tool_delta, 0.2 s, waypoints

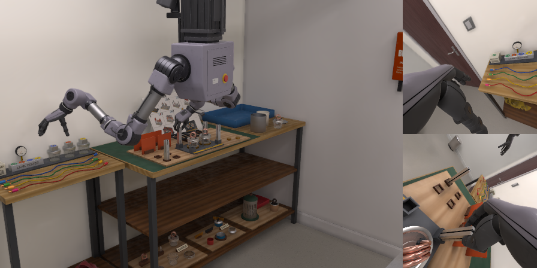R -143 750 2696, -29 91 29, -72 -1 -70, 17, tips 14 30 125, 22 61 126, 5 62 125, -12 43 55, -28 40 50. L -707 570 1989, -9 99 9, 100 9 2, 96, tips 15 12 123, 26 -105 124, 5 -106 125, -16 -106 122, -40 -102 103. Base. Camera 897, 0 28 96, 100 0 0

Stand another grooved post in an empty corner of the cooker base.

R502499505500500500485t502523492i499486495m500490496r500500500l500500500 L500500500t500500500 B500500500
